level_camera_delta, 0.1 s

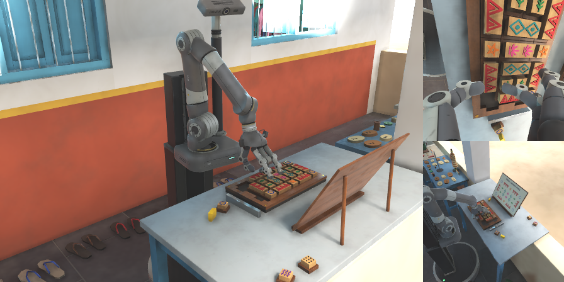R 175 707 1460, 17 96 -21, 63 -27 -73, 32, tips 0 -29 158, 30 100 173, 0 26 161, -30 101 174. Base. Camera 1652, -1 36 93, 100 2 0

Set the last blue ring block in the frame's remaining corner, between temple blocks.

R489486486501496500499t500501500i500516490m500501500r500520486 B500500500
